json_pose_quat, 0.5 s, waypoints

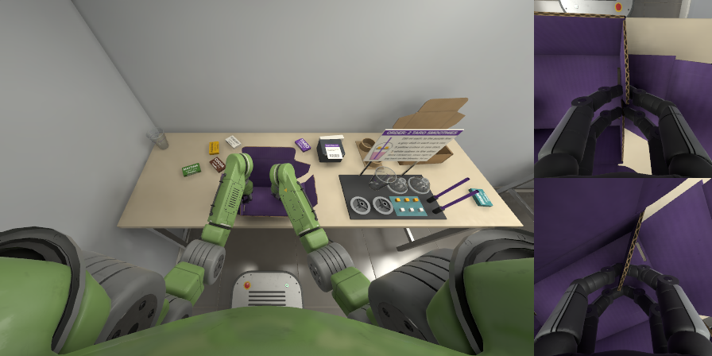R 493 -72 24, 19 -7 -98, -45 -89 -2, 0, tips 19 -6 145, 18 7 142, -18 5 145, -18 -4 145. L 467 113 51, 0 7 -100, 3 100 7, 0, tips 18 8 146, 18 -6 146, -18 -7 146, -18 7 147. Base. Head 0 57. Camera 98 1 787, 55 0 -84, 0 -100 0
{"right": {"position": [0.493, -0.072, 0.024], "rotation": [0.014, 0.967, -0.232, 0.100], "gripper": 0.000, "thumb": [0.019, -0.006, 0.145], "index": [0.018, 0.007, 0.142], "middle": [-0.018, 0.005, 0.145], "ring": [-0.018, -0.004, 0.145]}, "left": {"position": [0.467, 0.113, 0.051], "rotation": [0.001, 0.016, 0.999, 0.033], "gripper": 0.000, "thumb": [0.018, 0.008, 0.146], "index": [0.018, -0.006, 0.146], "middle": [-0.018, -0.007, 0.146], "ring": [-0.018, 0.007, 0.147]}, "base": [0.000, 0.000, 0.000], "head": [0.001, 0.995]}

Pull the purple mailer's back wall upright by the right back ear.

{"right": {"position": [0.492, -0.074, 0.011], "rotation": [0.015, 0.969, -0.230, 0.085], "thumb": [0.018, 0.022, 0.129], "index": [0.018, -0.027, 0.122], "middle": [-0.018, -0.033, 0.117], "ring": [-0.018, 0.033, 0.117]}, "left": {"position": [0.474, 0.111, 0.039], "rotation": [0.001, 0.022, 0.999, 0.034], "thumb": [0.018, -0.005, 0.140], "index": [0.018, 0.011, 0.138], "middle": [-0.018, 0.009, 0.138], "ring": [-0.018, -0.012, 0.137]}}
